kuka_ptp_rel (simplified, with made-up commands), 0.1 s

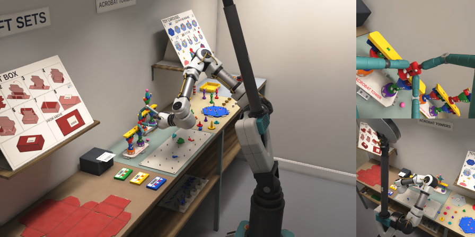R joints 145 9 -112 120 -135 92 7, 690 40 153, 96 -6 -26, 5 -92 38, 24, tips 0 -19 167, 14 10 166, -16 9 167. Torso joints 129. Camera -229 1682 1002, 35 -84 -40, -92 -39 0

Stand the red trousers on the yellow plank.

PTP_REL {A1 -0.05, A2 -0.77, A3 -0.99, A4 -0.88, A5 -0.90, A6 0.22, A7 -0.82}
GRIP(9.2)
SET_index({index_x 0.9, index_y -0.3, index_z 1.1})
